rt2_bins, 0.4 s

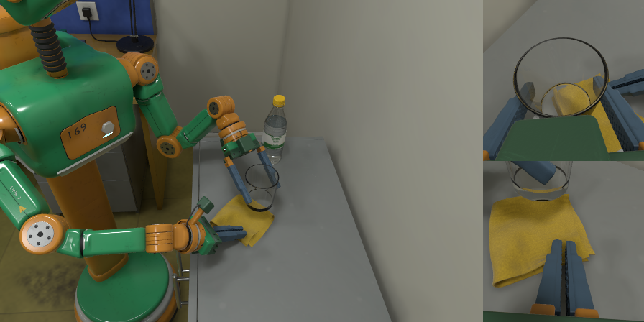R 456 135 19, 23 81 -54, 96 -27 1, 4. L 449 222 91, 78 -20 -59, -24 -97 0, 75. Camera 761 -264 738, -45 57 -69, 76 65 5

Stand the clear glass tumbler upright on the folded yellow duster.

0 128 128 128 128 128 128 233 117 106 122 128 128 70 47
